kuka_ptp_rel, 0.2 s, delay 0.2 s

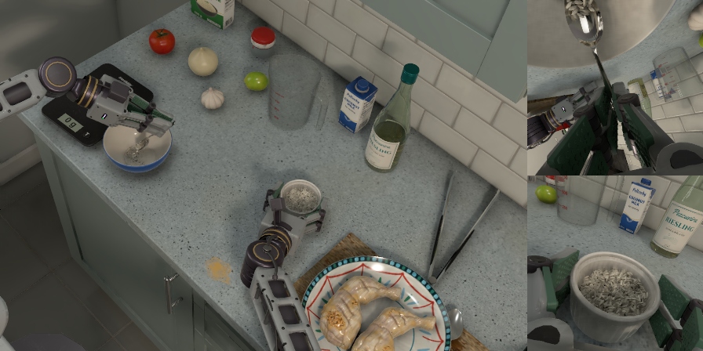R joints 60 11 -88 69 -15 -38 -91, 765 117 39, 88 35 -31, 37 -93 0, 88. L joints 10 67 -11 92 118 -50 -64, 636 413 134, 58 -66 -48, 76 64 3, 7. Torso joints 433. Camera 57 -357 1262, 46 38 -80, 70 -71 7

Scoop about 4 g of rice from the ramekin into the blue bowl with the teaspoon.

R: PTP_REL {A1 0.02, A2 -0.04, A3 0.00, A4 -0.10, A5 0.02, A6 0.06, A7 0.01}
R: GRIP(79.9)
L: PTP_REL {A1 -2.57, A2 -1.51, A3 2.77, A4 -0.61, A5 3.76, A6 -0.10, A7 -3.66}
L: GRIP(0.0)
